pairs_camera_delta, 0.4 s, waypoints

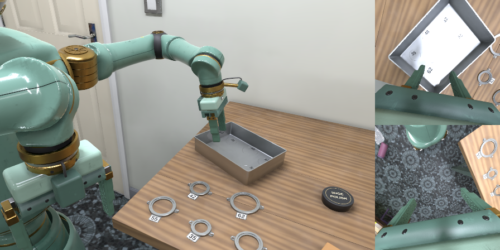R -172 150 433, 0 88 48, 74 -32 60, 110. L 95 21 872, 19 90 40, -35 44 -83, 61. Camera 510, 0 -88 -48

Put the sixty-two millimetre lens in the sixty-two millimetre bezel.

R: position x=+0 y=+0 z=+0 | L: position x=+20 y=-7 z=-97 rotation rx=+0.1 ry=-0.1 rz=+0.1 grip=-3
